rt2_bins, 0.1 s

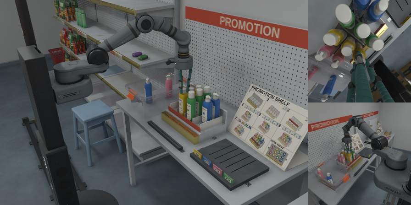R 649 -180 216, -1 0 -100, -14 -99 1, 32. Base. Camera -271 -1465 944, 44 78 -45, 86 -51 -5

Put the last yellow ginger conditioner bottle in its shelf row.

0 128 128 125 128 128 128 255 128 128 128
